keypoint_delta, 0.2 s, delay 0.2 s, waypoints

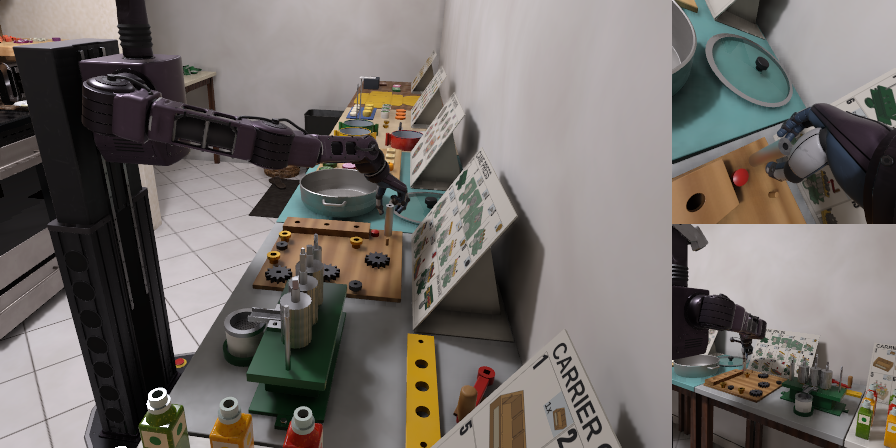R 154 500 1142, 0 100 0, 93 0 37, 36, tips 12 15 104, 20 64 105, 5 64 105, -8 34 55, -18 33 50. Base. Camera 1408, 1 43 90, 100 -2 0

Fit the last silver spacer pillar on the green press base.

R500504500524499509476499491t500515501i500488500m500490500r499501499l501500500 B500500501
